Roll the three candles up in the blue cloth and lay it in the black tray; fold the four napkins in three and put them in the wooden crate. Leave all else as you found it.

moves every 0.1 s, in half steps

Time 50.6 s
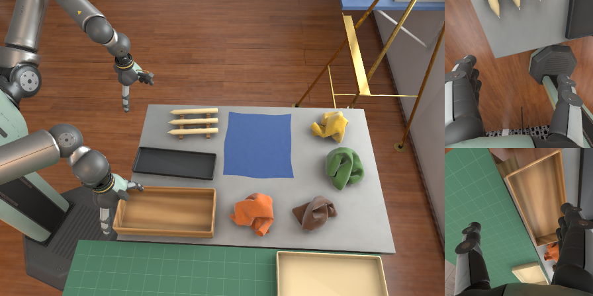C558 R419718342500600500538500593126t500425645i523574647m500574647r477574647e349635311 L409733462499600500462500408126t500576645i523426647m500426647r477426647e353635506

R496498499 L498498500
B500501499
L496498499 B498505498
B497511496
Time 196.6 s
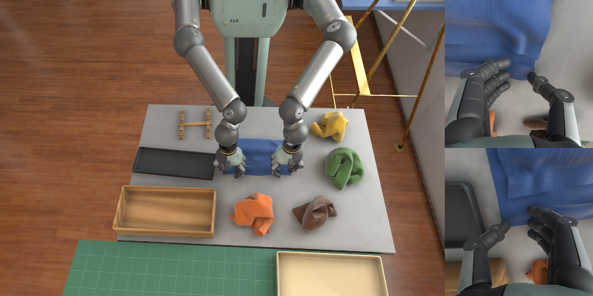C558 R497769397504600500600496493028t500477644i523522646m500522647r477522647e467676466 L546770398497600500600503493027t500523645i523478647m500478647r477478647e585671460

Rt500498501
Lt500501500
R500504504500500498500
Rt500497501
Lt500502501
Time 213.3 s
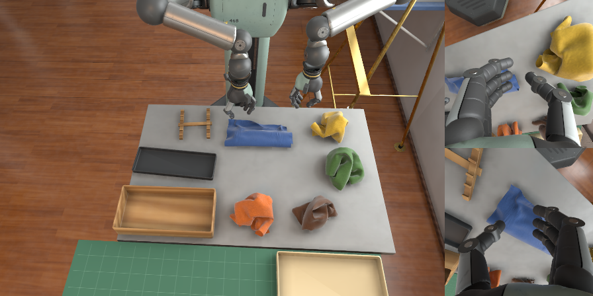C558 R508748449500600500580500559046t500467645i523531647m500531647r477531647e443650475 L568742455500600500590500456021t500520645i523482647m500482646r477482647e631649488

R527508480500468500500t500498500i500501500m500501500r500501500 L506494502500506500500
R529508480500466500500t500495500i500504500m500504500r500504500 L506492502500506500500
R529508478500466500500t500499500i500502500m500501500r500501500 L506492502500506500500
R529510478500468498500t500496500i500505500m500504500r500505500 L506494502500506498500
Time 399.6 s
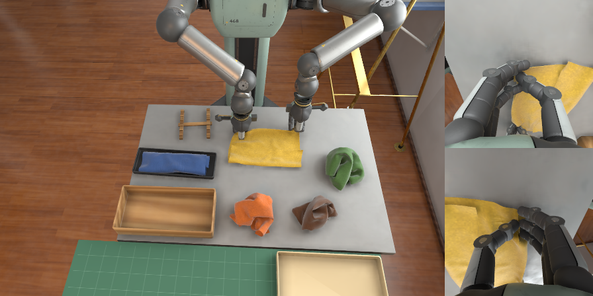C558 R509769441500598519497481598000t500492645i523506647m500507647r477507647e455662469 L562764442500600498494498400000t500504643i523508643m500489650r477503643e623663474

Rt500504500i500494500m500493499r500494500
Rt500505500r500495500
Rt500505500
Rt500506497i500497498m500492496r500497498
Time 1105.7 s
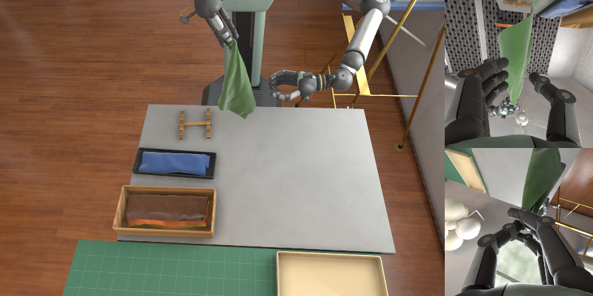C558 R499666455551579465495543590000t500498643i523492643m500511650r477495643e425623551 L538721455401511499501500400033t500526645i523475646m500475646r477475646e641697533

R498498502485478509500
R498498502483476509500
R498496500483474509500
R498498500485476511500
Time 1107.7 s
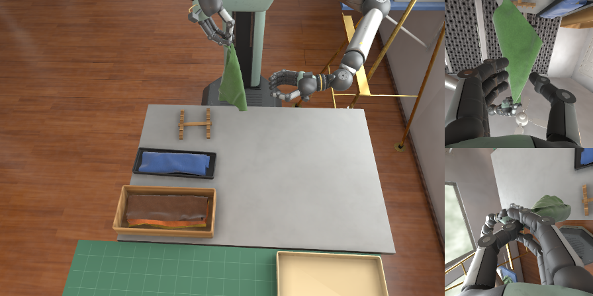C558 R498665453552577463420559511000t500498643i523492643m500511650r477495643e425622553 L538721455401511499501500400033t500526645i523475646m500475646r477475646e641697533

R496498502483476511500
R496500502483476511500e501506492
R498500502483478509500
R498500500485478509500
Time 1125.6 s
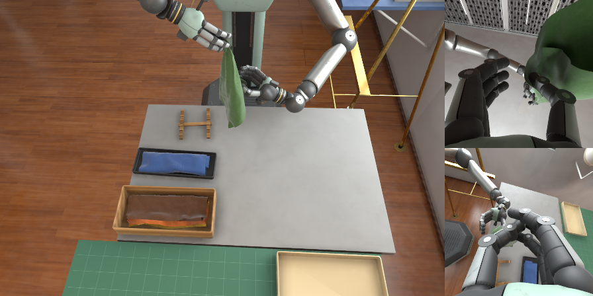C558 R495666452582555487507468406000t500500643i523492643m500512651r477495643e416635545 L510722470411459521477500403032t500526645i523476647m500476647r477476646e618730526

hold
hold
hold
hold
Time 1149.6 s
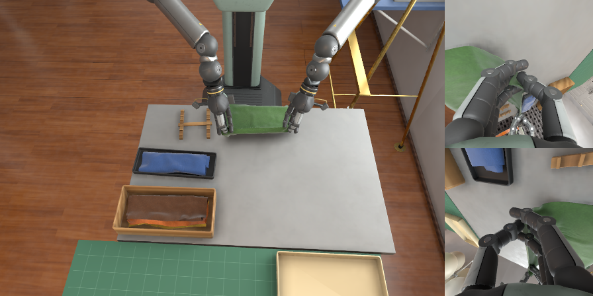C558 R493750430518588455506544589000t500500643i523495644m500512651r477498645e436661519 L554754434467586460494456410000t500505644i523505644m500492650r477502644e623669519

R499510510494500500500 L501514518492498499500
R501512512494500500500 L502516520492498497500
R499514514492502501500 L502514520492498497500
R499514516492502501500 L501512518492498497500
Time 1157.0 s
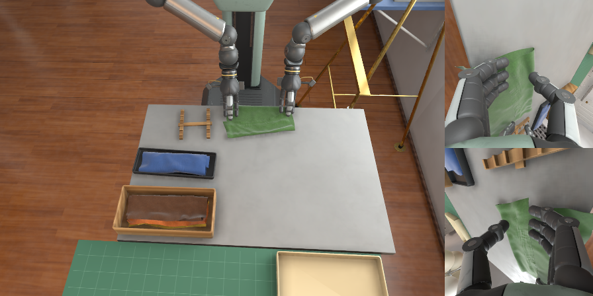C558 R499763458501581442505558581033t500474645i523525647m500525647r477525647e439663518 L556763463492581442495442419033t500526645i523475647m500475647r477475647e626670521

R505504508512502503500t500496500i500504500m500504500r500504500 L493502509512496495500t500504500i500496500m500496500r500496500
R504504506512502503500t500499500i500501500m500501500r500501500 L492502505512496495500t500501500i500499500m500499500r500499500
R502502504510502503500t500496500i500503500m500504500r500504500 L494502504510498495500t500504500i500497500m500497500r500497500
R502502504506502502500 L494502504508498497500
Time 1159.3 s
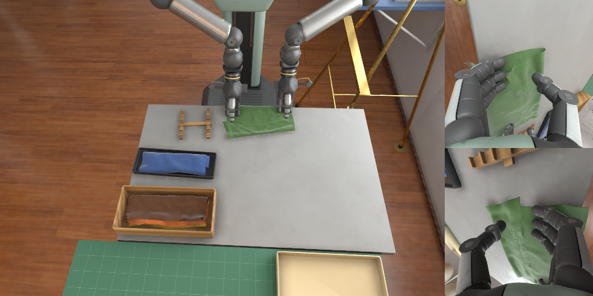C558 R501766460497587450506550586042t500469645i523528646m500529646r477529647e443665516 L554766464497587450495450413042t500531645i523471647m500471646r477472647e620670517

R498502502 L498502500i500499500r500498500
Lm500499500
R500502504i500502500m500501500 L500502500r500497500
R500502506 L500502498i500498500
R501502508r500502500 L500500496m500498500
R499502508i500503501m500502501 L500500496r500497501
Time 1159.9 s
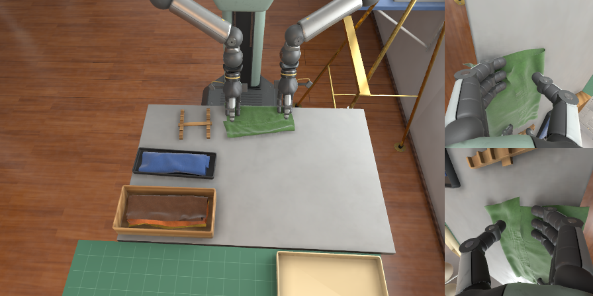C558 R501766460497587450506550586042t500469645i523528646m500528646r477528646e443665516 L554766464497587451495450413042t500531645i523471646m500471646r477471646e620670517

R499500508 L500502496m500498501
R501500510i500504501m500503501r500503501 L500502494r500497501
R501502512 L500502494
R501502512 L500502494i500498501
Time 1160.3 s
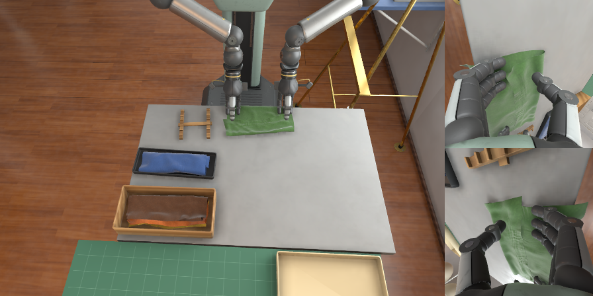C558 R501766462497587450506550586042t500469645i523528646m500528647r477529646e443665516 L554766462497587451495451413042t500531645i523471646m500471647r477471646e620670517

R499502512i500504501m500503501 L500500494
R499502510r500503501 L500500494
R499502508 L500502494m500498500r500497501
R499502508m500504500r500503500 L498502496
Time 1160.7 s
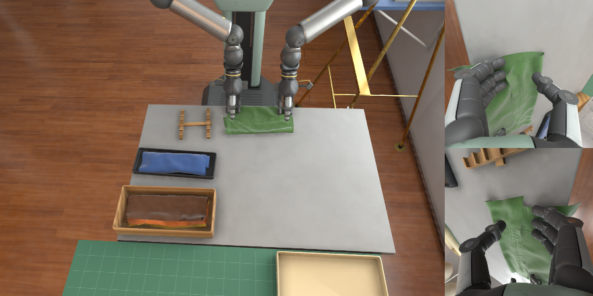C558 R501766464497587450506550586042t500469645i523529647m500529647r477529647e443664517 L554766461497587451495451413043t500531645i523470647m500471647r477470646e620670517

R501502508i500504501 L498500498i500499500
Rr500503500 L498500498
hold
R498502504i500504500
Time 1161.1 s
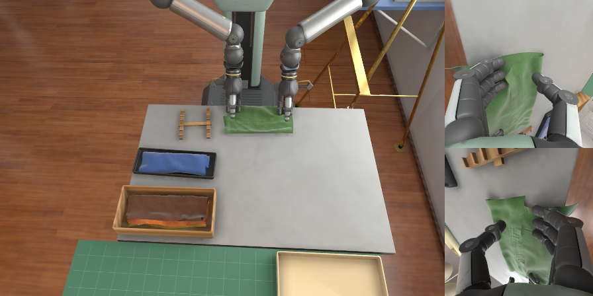C558 R502766464497587450506550586044t500469645i523529647m500530646r477530646e443664517 L554766460497587451495451413044t500531645i523470647m500470647r477470647e619670517

hold
Ri500504500
hold
Lr500498501
Ri500503501 Lm500500501
R498500504m500502501r500501501 L500498502498500498500
R498496504 L500494502i500500499
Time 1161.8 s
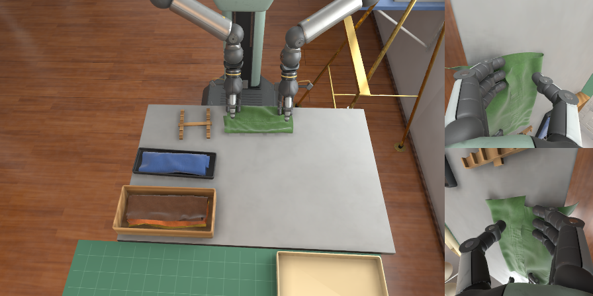C558 R502766465497587450506550586044t500469645i523530646m500530647r477530647e443664517 L554766460497587450495450413044t500531645i523470647m500470647r477470647e619670517

R498490506 L498488504i500501500m500500499
R498486506498500502500m500501500 L498484506496500500500
R499482508i500499500m500499500r500499500 L499482510r500501499
R499484516496500500500i500497499m500498499r500498499 L499484516496502500500
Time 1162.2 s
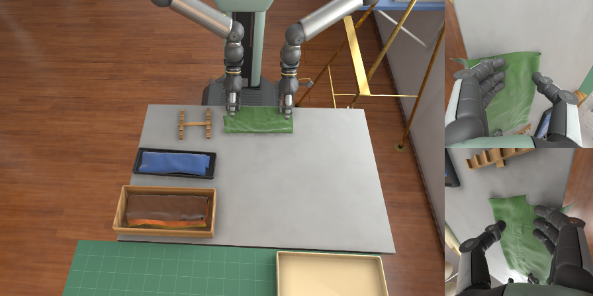C558 R501764466497586450505550586045t500469645i523533647m500532647r477531647e443663517 L554764461497586449494449414043t500531645i523470647m500470646r477469647e620669518

R498488524496500498500 L498486526
R497490532496500498500 L501490536496500502500
R495492539496498498500 L501492542496500502500i500499500
R495494541496498498500r500501500 L502494548496502502500
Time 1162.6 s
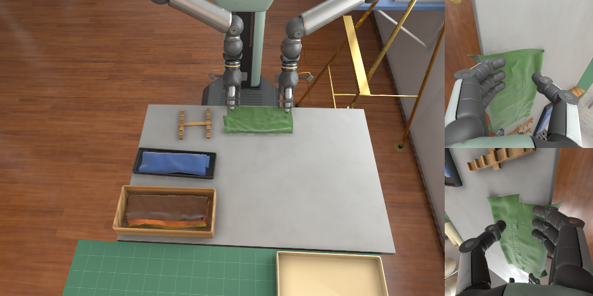C558 R501761472498585447505553585043t500469645i523530646m500530646r477529646e441661518 L555761468496584447494446416043t500531645i523471647m500470646r477470647e623668520

R495494541496500498500 L502494548496502502500
R495494541496500498500t500499499i500501500m500501500 L502496548496500500500t500501500e506494506
R495496541494498498500 L502496546496500500500e504496504
R495500539494498498500t500498500i500502500m500502500r500502500 L499500542494502502500t500502500i500498500m500498500r500498500e504500504
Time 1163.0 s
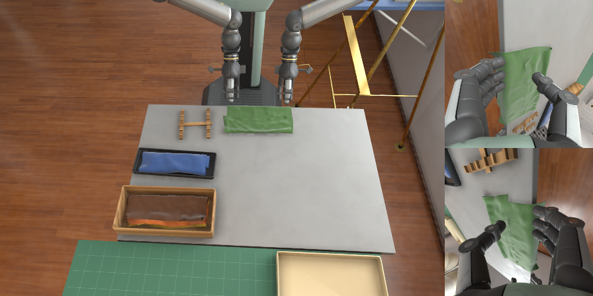C558 R500760480500583444505556583044t500468645i523530646m500530646r477530646e440659519 L556761478494583444494444418044t500532645i523470647m500470646r477470647e626667522

R497508532492500501500 L499508534492502503500e502508500
R498518526490500501500t500497500i500503500m500503500r500503500 L500516528488500501500t500502500i500498500m500498500r500498500
R500526522486500501500t500497500 L502524522486500499500t500503500i500498500m500497500r500498500
R499528516486500501500t500497500m500502500r500503500 L499528518486500499500i500498500r500498500
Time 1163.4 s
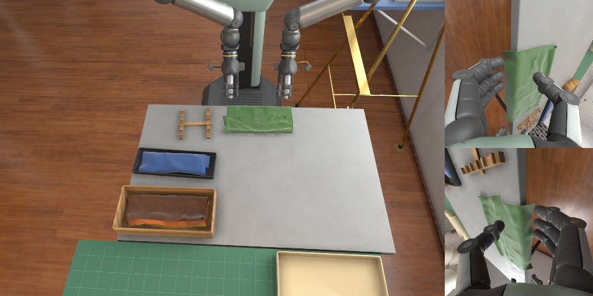C558 R500764486499578437505562578049t500466645i523533646m500533646r477532646e445661517 L556764484493578437494437423048t500534645i523468647m500468646r477468647e625670520

R499528510488500501500t500497500i500502500m500503500r500503500e539520489 L499528510488500501500t500503500i500497500m500497500r500497500
R498526504490500501500t500497500i500503500r500503500 L498528504490500501500i500498500
R500524498492500501500t500497500m500503500r500503500 L500526496492500501500t500503500i500497500m500497501r500497500
R500524494494500500500i500503500 L497524492
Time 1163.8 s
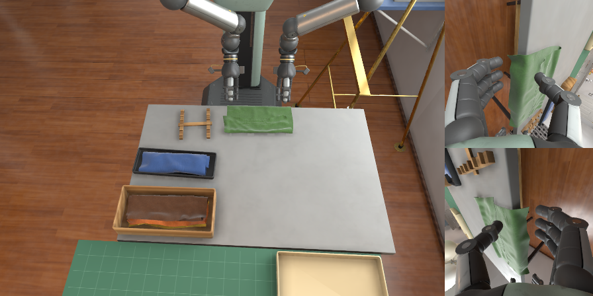C558 R500770486499573432504568573054t500463645i523535646m500535646r477535646e452666515 L556770484492573432495431428053t500536645i523465647m500465646r477465646e624677518

R497520492496500500500t500497500i500503500m500503500r500503500 L499520492496500500500t500504500i500497500m500497500r500497500
R497516492496500500500 L500516494496500500500t500502500e519532509
R498512496 L498512498496500500500t500503500i500498500m500498500r500497500e513526507
R500508498498500500500 L498506498i500498500r500498500
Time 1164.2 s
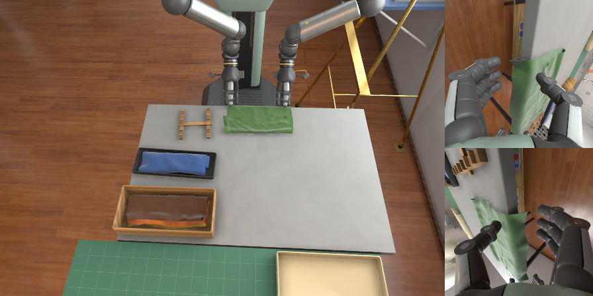C558 R500774484499571430504570571059t500461645i523538646m500538646r477538646e454670514 L556774483492571430496429429059t500539645i523463647m500462647r477463646e627682520

Rt500499500 Lm500499500
R498500502 L498498502
hold
L498498502
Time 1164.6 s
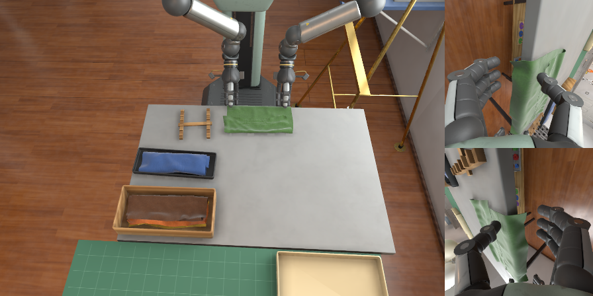C558 R500775484499571430504570571060t500460645i523538646m500538646r477538646e454670514 L556775482492570429496429430061t500540645i523462647m500461647r477462646e627683520

Li500499500r500499500
R498498500 L498498500
R498498496t500499500i500501500m500501500r500501500 L496500498t500502500i500498500m500498500r500498500
R498498494 L496500496
R498500494500500498500t500498500i500502500m500502500 L496500494t500503500i500498500m500497500r500498500
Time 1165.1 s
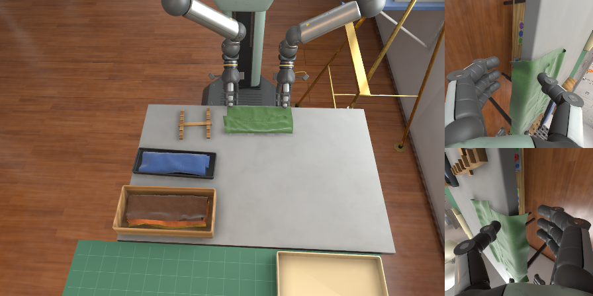C558 R500774483499571430504570571061t500460645i523538646m500538646r477538646e453670514 L556775481492571429495429430063t500541645i523460647m500460647r477460646e627683520

R499500492r500501500 L498500494500502500500i500498500r500498500
R499498492r500502500 L497500492t500503500i500498500m500498500r500498500
R499498492 L497500492i500498500m500498500r500498500
R499498488r500501500 L497498490i500498500r500498500
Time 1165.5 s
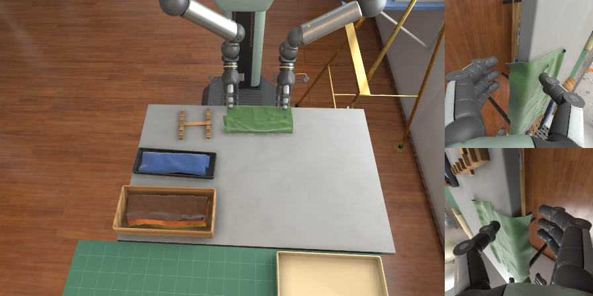C558 R500775481499571430505570571063t500459645i523540646m500540646r477540646e451670514 L555775479492570430495429430068t500544645i523458647m500458647r477458646e628683520

R497498486 L497498488
R497498486 L497498484t500501500m500499500
R497498486 L497498484
R497498486t500499500 L497496486
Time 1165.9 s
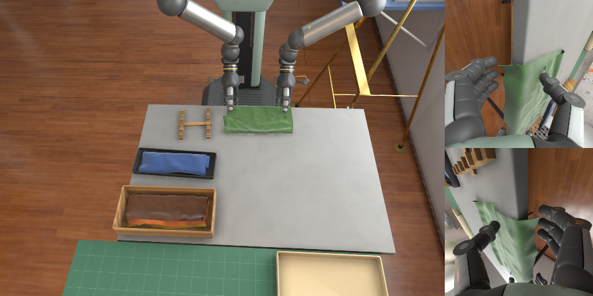C558 R500775477499571430505570571063t500459645i523540646m500540646r477540646e449670514 L555776476492571430495429430069t500544645i523457647m500457647r477457646e628683520

R499498488 L497496488
R499498492t500501500i500500501m500499500 L497496490r500501500
R498496498t500505500i500498500m500498500r500498500 L498494498t500496500i500502500m500502500r500502500
R498494502t500502500 L498492504t500499500i500501500m500501500r500501500
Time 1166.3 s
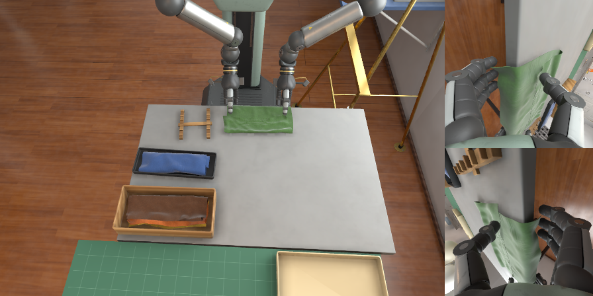C558 R499774475499571430505570571062t500459645i523539647m500539646r477540646e448670514 L555775474492571430495429430069t500544645i523457647m500457647r477458646e628683520

R498494504t500502500 L499492508t500496500i500504500m500504500r500504500
R498494506 L499492508t500495500i500505500m500505500r500505500
R498494506t500502500i500497500m500497500r500497500 L498492506i500505500m500505500r500505500
R500494506t500503500i500498500m500498500r500498500 L498490506t500495500i500505500m500505500r500505500
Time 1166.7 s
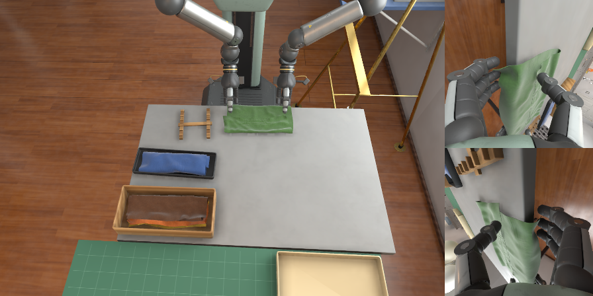C558 R499773476499571430505570571059t500461645i523537646m500537646r477538646e448670514 L555774475492570430495429430060t500540645i523462647m500462647r477462646e628682521

R501494508t500501500i500500501m500499500r500499500 L499490508t500495500i500505500m500505500r500505500
R499492508t500503500i500497500m500497500r500497500 L499492508t500495500i500505500m500505500r500505500
R498492506t500505500i500495500m500495500r500495500 L501492508502500500500t500495500i500505500m500505500r500505500
R498492506 L498490506t500495500i500505500m500505500r500505500
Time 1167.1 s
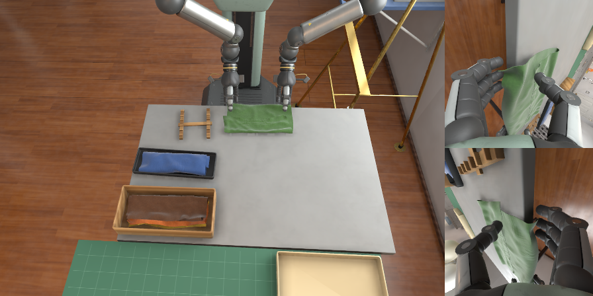C558 R500772477499571430505570571053t500464645i523535646m500534646r477535646e448669515 L555772476491571430495430429050t500535645i523467647m500467647r477468647e628681521

R498492506502500500500t500505500i500495500m500495500r500495500 L498490506t500495500i500505500m500505500r500505500
R498490506t500505500i500495500m500495500r500495500 L498492506502500498500t500497499i500502500m500502500r500501500
R499490508502500500500t500505500i500495500m500495500r500495500 L498492506t500499500m500501500r500501500
R501492508502500500500t500505500i500495500m500495500r500495500 L499490508502498500500t500496500i500503500m500504500r500503500
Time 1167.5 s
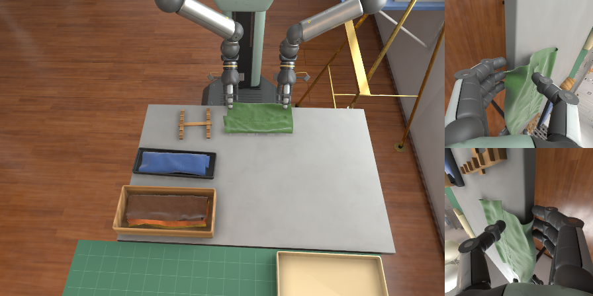C558 R500771478499572430505569572042t500469645i523529646m500529646r477529646e448667515 L555771477492572431494430428042t500531645i523471647m500471647r477471647e627680520

R501492508504500500500t500505500i500495500m500495500r500495500 L499490508504500500500t500495500i500505500m500505500r500505500
R499492508t500505500i500495500m500496500r500495500 L499492508504500500500t500495500i500505500m500505500r500505500
R498494506502500500500t500505500i500495500m500496500r500495500e498492502 L498492506t500495500i500505500m500505500r500505500
R498494506502500500500t500505500i500495500m500496500r500495500e498492502 L496492506502500500500t500495500i500505500m500505500r500505500
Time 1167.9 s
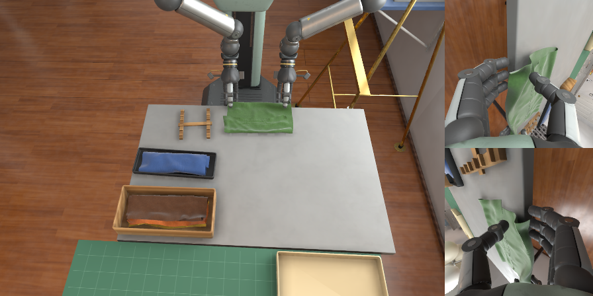C558 R500769479499573432505568573031t500475645i523523646m500524646r477523646e447666516 L555769478492573432495432427032t500526645i523476647m500476647r477476647e627678520

R500494506t500505500i500495500m500496500r500495500e500492502 Lt500495500i500505500m500505500r500505500
R498496504502502500500t500501500i500499500m500499500r500499500e496500500 L498496504502500500500t500498500i500501500m500501500r500501500
Rt500505499i500498500m500498500r500498500e496502500 Lt500494498i500503499m500503499r500503499
Rt500502500 Lt500491497i500505499m500505499r500504499
